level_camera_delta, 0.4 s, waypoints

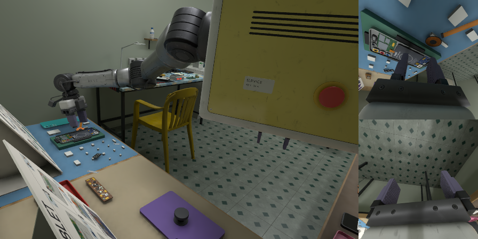R 434 402 843, 0 100 0, 92 0 -40, 94. L -406 397 890, 25 96 -9, 34 0 94, 44. Base. Camera 1310, 3 37 93, 100 -9 0

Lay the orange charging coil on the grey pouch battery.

R500500500 L494498507499436491500 B500500500
